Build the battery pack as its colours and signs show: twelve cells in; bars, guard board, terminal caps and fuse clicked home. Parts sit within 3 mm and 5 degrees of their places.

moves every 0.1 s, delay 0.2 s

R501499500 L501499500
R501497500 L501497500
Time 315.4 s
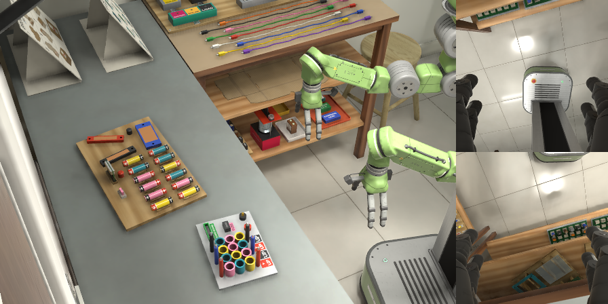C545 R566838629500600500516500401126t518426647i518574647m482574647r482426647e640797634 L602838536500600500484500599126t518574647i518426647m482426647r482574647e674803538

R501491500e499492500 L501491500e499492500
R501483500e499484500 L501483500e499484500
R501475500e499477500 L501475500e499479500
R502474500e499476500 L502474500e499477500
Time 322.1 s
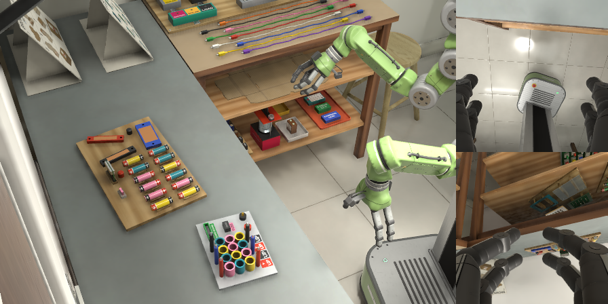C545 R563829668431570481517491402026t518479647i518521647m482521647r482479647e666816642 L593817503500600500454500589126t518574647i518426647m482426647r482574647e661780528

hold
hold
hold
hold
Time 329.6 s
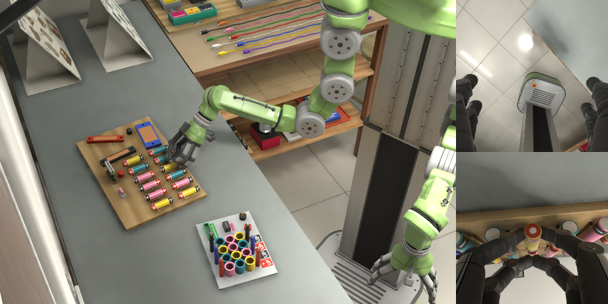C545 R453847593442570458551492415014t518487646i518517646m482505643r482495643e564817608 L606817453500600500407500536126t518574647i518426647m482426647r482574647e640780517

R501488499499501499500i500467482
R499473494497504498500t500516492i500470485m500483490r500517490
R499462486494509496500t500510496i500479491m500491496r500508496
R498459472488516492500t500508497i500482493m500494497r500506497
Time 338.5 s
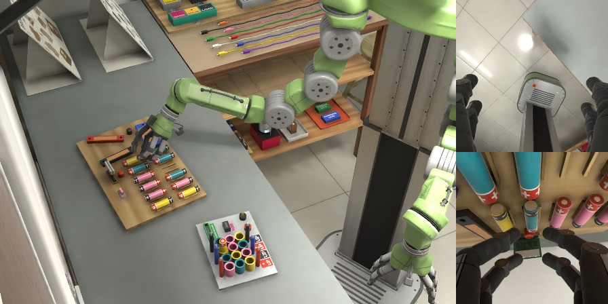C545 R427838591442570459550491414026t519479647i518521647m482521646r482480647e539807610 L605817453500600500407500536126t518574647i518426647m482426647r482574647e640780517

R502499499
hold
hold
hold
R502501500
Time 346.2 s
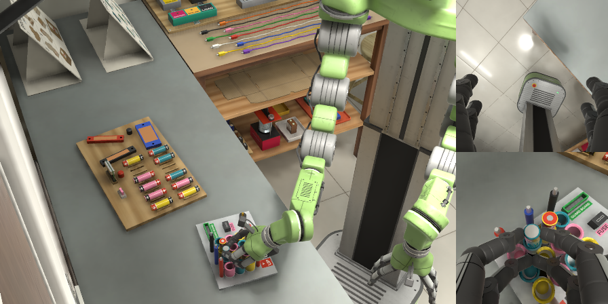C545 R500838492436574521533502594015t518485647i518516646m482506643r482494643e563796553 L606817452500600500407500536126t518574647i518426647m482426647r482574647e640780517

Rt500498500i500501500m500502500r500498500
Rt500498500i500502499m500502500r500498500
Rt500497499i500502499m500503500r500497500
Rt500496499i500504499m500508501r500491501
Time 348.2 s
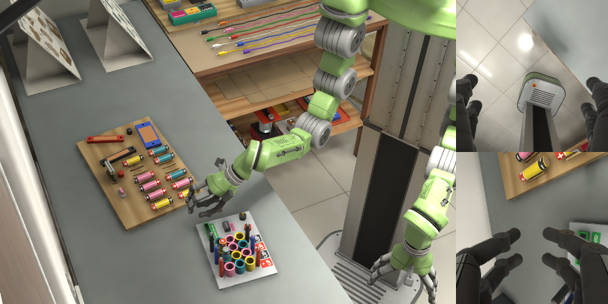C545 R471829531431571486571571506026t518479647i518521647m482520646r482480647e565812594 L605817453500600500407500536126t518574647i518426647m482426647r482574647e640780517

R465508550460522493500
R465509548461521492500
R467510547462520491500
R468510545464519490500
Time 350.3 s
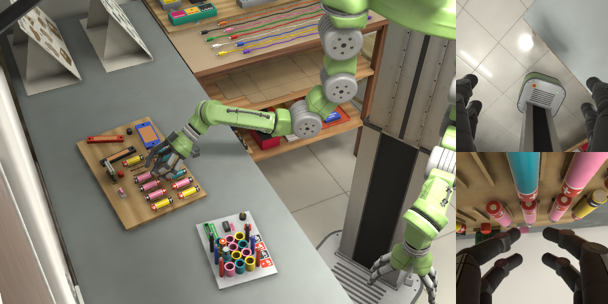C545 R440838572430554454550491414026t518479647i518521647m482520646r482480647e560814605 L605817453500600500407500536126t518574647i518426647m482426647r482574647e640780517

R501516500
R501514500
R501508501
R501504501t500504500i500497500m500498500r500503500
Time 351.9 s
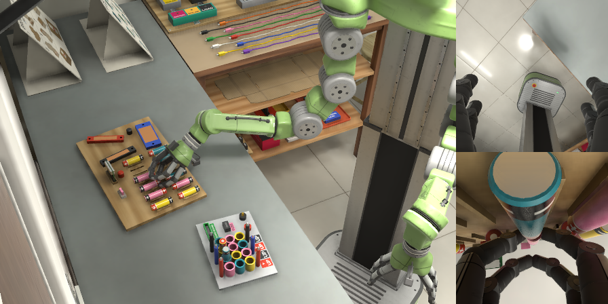C545 R439847572430554454550491414013t518487646i518517646m482505642r482495642e560815605 L605817453500600500407500536126t518574647i518426647m482426647r482574647e640780517

hold
R500499502r500521488
Ri500466483
Rt500521489m500480488
Rt500521490i500467483
hold
R501496501t500520490m500480489r500520489
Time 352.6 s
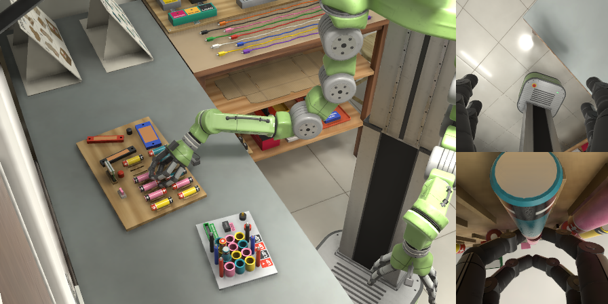C545 R439847572430554454550491414014t518488646i518517647m482505642r482495643e560815606 L605817452500600500407500536126t518574647i518426647m482426647r482574647e640780517

R501491501
R502483495504498502500t500519491i500469484m500482490r500518490
R506476485510495503500
R511470471518492505500
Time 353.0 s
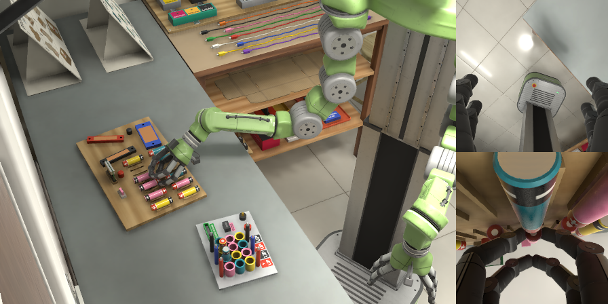C545 R440843572430555454551493414014t518487646i518517646m482505643r482495643e561815605 L605817453500600500407500536126t518574647i518426647m482426647r482574647e640780517

R516469457526488507500e498498488
R520471448531485508500e494497483
R522473444534482507500e489494478
R525478443535481505500e486490474
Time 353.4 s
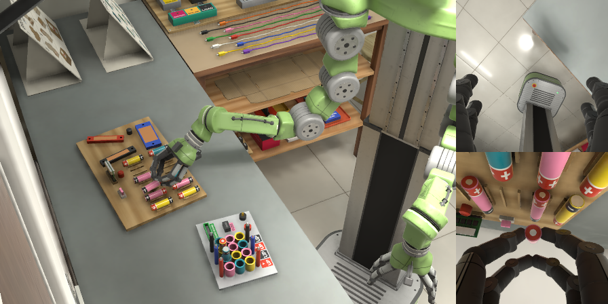C545 R446832556431563464563527427014t518487646i518517646m482505643r482495643e560813601 L605817453500600500407500536126t518574647i518426647m482426647r482574647e640780517

R528482443536479504500i500470485m500483491e486488469
R531484445537477503500e486486464
R533484446536476501500e487485460
R536484447535476499500
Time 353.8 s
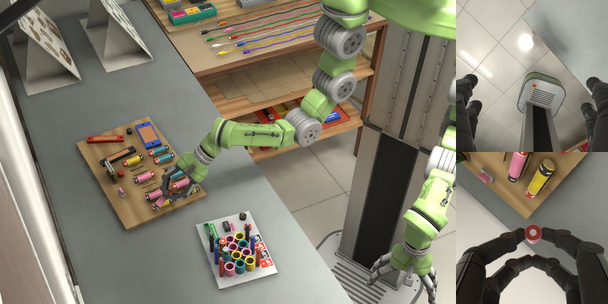C545 R457824532435573480575559472014t518487646i518517646m482505643r482495643e554809588 L605817453500600500407500536126t518574647i518426647m482426647r482574647e640780517

R539484449535475497500
R541484451534475496500
R542485453533474494500
R543488456532474492500
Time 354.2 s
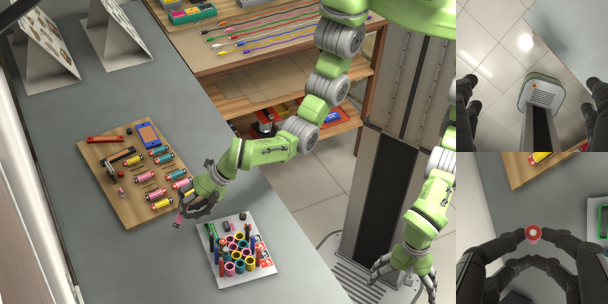C545 R473818511441580497576557530014t518487646i518517646m482505643r482495643e551800570 L605817452500600500407500536126t518574647i518426647m482426647r482574647e640780517

R544492460530475491500
R543496463528476490500t500519491r500517491
R541500467525478490500
R535501474520482491500
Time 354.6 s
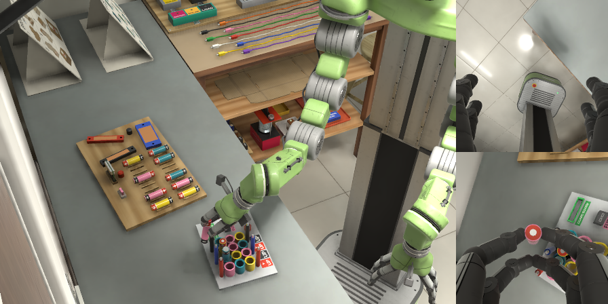C545 R491815493448584514561524575014t518487646i518517646m482505643r482495643e554787552 L606817452500600500407500536126t518574647i518426647m482426647r482574647e640780517

R525501482513487493500
R514500491507493495500
R505500498
hold
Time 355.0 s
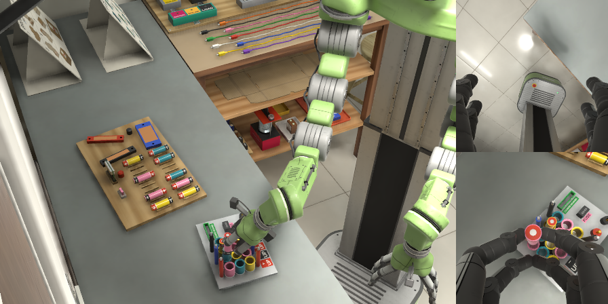C545 R503816485453585524546500589014t518487646i518517646m482505643r482495643e556778542 L606817452500600500407500536126t518574647i518426647m482426647r482574647e640780517

R499499502499500500500
hold
R500502501
R500508501500500501500
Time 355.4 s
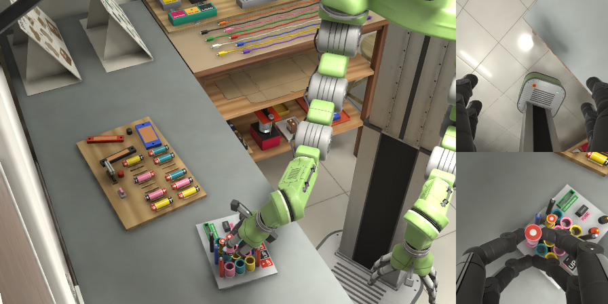C545 R503816485454585524545500589014t518487646i518517646m482505643r482495643e556778542 L606817452500600500407500536126t518574647i518426647m482426647r482574647e640780517

R500516500501500502500
R500526500501500502500
R500530501
R501529502
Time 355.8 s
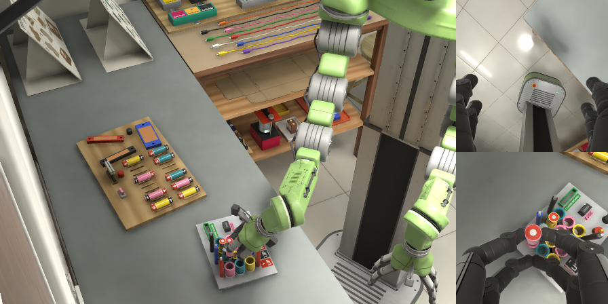C545 R502823484452584525545500589014t518487646i518517646m482505643r482495643e557780542 L606817452500600500407500536126t518574647i518426647m482426647r482574647e640780517

R501524501
R501522502
R500518502
R500513502
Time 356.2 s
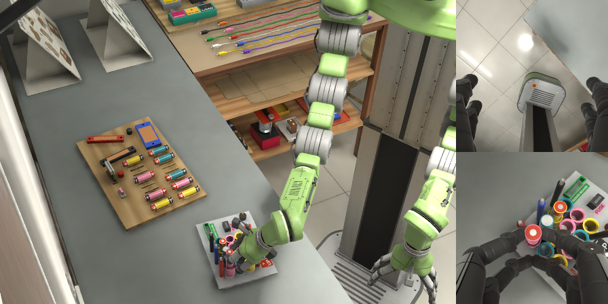C545 R503834484452584525545500589014t518487646i518517646m482505643r482495643e557783542 L606817452500600500407500536126t518574647i518426647m482426647r482574647e640780517

R500507501
hold
hold
hold
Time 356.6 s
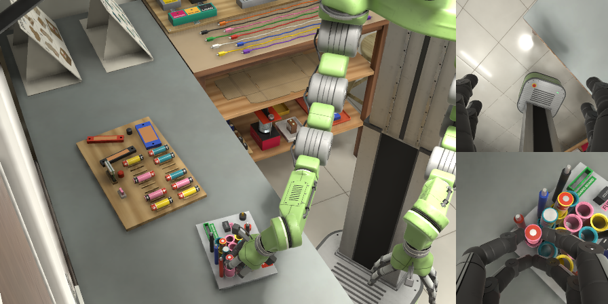C545 R502838484452584525545500589014t518487646i518517646m482505643r482495643e557783542 L606817452500600500407500536126t518574647i518426647m482426647r482574647e640780517

hold
R500499502
R500499503
hold
R500499502
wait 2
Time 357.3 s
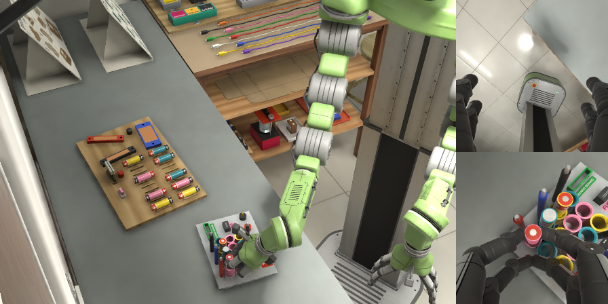C545 R502838484452584524545500589014t518487646i518517646m482505643r482495643e557784543 L606817452500600500407500536126t518574647i518426647m482426647r482574647e640780517

Rt500514494i500477490m500487494r500513494
R500500502t500505498i500492497m500496498r500505498
Rt500499500i500501500m500501500r500499500
Rt500499500m500501500
Rt500499500i500502500m500501500r500498500
Rt500498500i500502500m500502500r500498500
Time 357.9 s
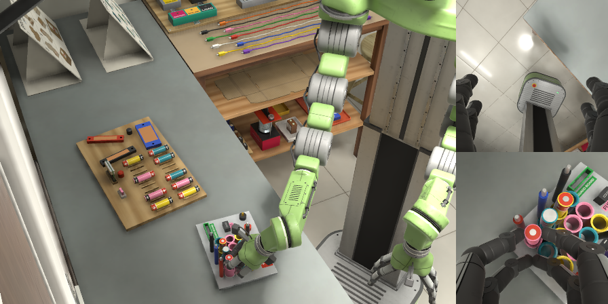C545 R502838484452584524545500589018t518485647i518519647m482507643r482493644e557784543 L606817452500600500407500536126t518574647i518426647m482426647r482574647e640780517

Rt500495500i500505500m500507501r500493501
Rt500495500m500509502r500490502
R501494501i500502499m500510502r500490502
R500487502i500498500m500507502r500493502
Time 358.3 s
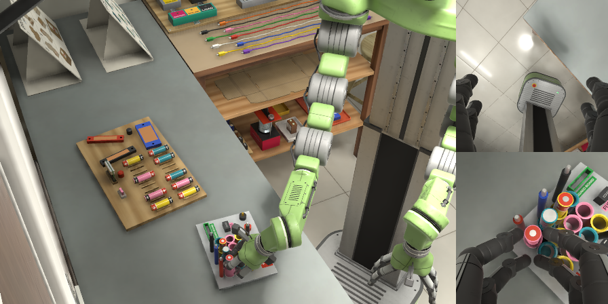C545 R502838484452584524545500589026t518481647i518523647m482513644r482487644e557784543 L606817452500600500407500536126t518574647i518426647m482426647r482574647e640780517

R499478503500500501500m500505502
R498474506499502501500m500503501r500497501
R491475516494506502500
R482482528489510504500
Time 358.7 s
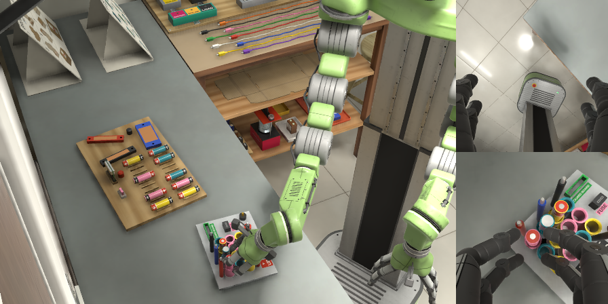C545 R502831485451584524546501589026t518479647i518521647m482520647r482481646e557783543 L606817452500600500407500536126t518574647i518426647m482426647r482574647e640780517

R473491542484515506500e494531535 Le499499498
R467498552481519507500
R464501556479521507500
R463501556477522506500
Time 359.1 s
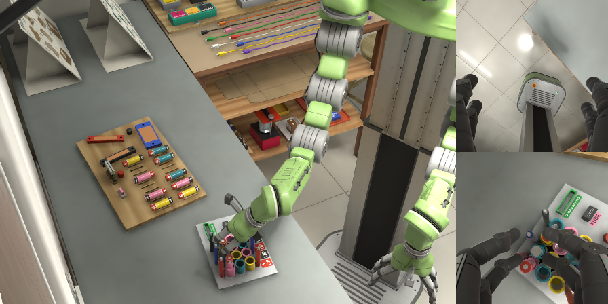C545 R492826500449585516561523576025t518479647i518521647m482520646r482479647e555794558 L606817452500600500407500536126t518574647i518426647m482426647r482574647e640780517

R463503556477522505500
R464504555477522505500
R465504555478521504500
R465504555477521503500
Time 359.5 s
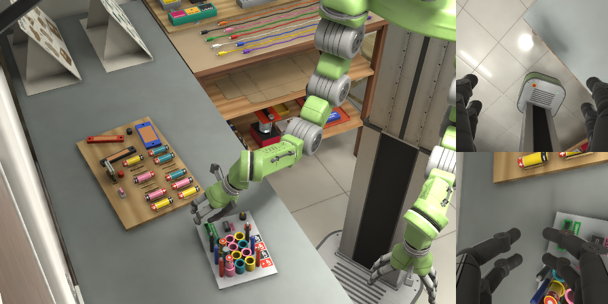C545 R476827523446584504578548540025t518479647i518521647m482521646r482479647e554804576 L605817453500600500407500536126t518574647i518426647m482426647r482574647e640779517

R464505555476521502500
R464506554476521501500
R464506555476521500500
R465505555476521500500
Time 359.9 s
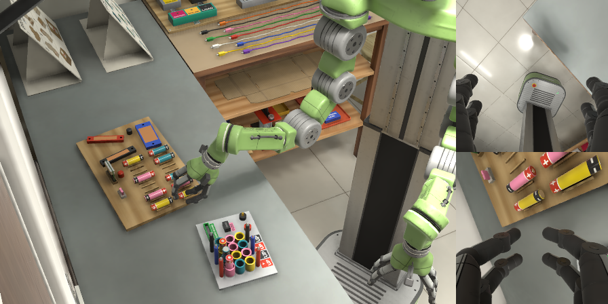C545 R460829545444582492582556497025t518479647i518521647m482521646r482479647e554808590 L605817453500600500407500536126t518574647i518426647m482426647r482574647e640779517

R466505553477520499500
R467506551477519498500
R468507550477519498500
R469507548478518497500
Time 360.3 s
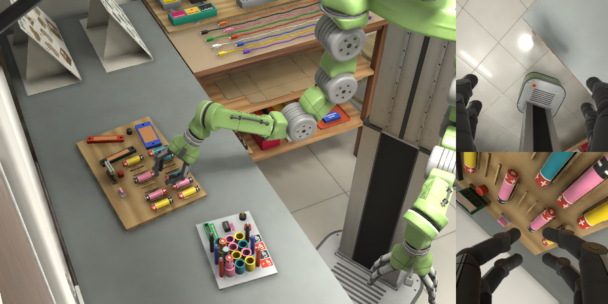C545 R445832567442579480577546455025t518479647i518521647m482521646r482479647e551809599 L605817453500600500407500536126t518574647i518426647m482426647r482574647e640780517

R470507547479517496500
R470507546479517496500
R472507545480516496500
R474506541481514496500
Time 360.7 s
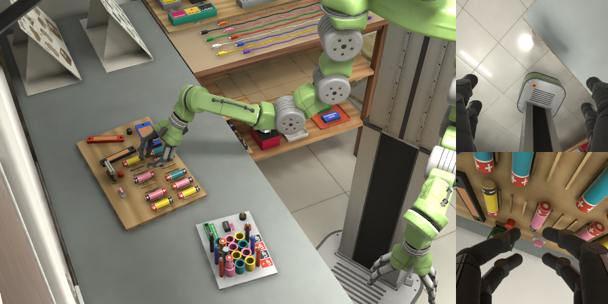C545 R431835586440575471563522426025t518479647i518521647m482521646r482479647e544808606 L605817453500600500407500536126t518574647i518426647m482426647r482574647e640780517

R481504531486511496500
R488502521491507497500
R495500510495504499500
hold
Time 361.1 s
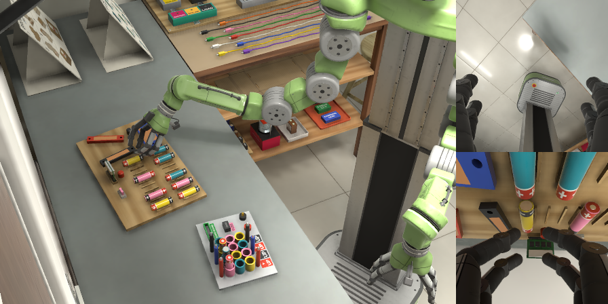C545 R422838600439571465551501414025t518479647i518521647m482521646r482479647e536804612 L605817453500600500407500536126t518574647i518426647m482426647r482574647e640780517

hold
hold
hold
hold
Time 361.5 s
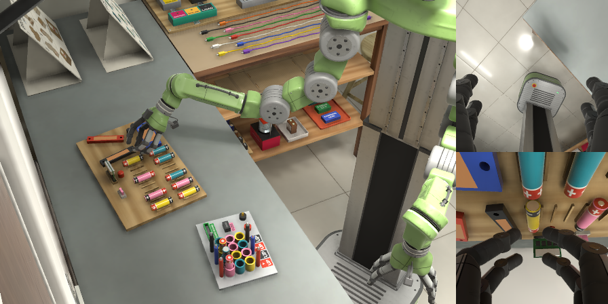C545 R422838600439571464550500413025t518479647i518521647m482521646r482479647e536804612 L605817453500600500407500536126t518574647i518426647m482426647r482574647e640780517

R502499499
hold
R502499499
hold
R502499500
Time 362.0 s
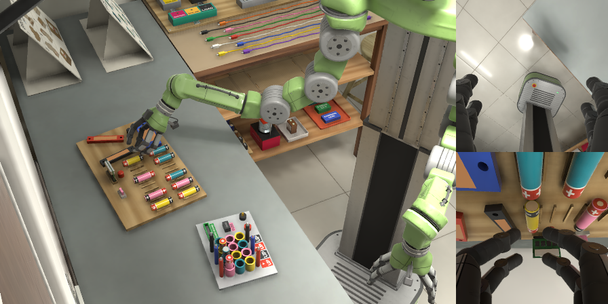C545 R422838600439571465550500413025t518479647i518521647m482521646r482479647e536804612 L605817453500600500407500536126t518574647i518426647m482426647r482574647e640780517

hold
R502501500
R501504500
R501508500
R501513500
